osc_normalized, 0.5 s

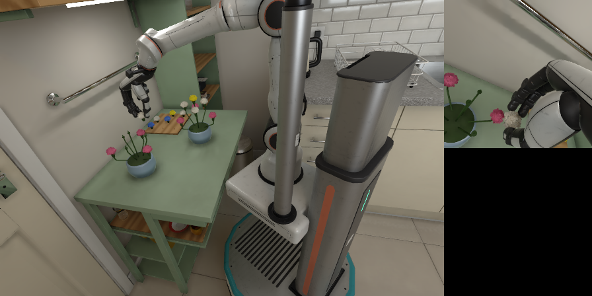R 564 276 246, 3 1 -100, 94 34 4, 28, tips 21 38 177, 34 88 179, 9 88 178, -14 61 80, -31 59 72. Base. Camera -313 560 633, 64 -50 -58, -67 -74 -11

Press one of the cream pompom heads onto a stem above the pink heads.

[-0.352, 0.539, 0.055, -0.010, 0.001, -0.069, 0.80, 0.000, 0.000, 0.000, 0.000, 0.000, 0.000, 0.000, 0.000, 0.000, 0.000, 0.000, 0.000, 0.000, 0.000, 0.000, 0.000, 0.000, 0.000]
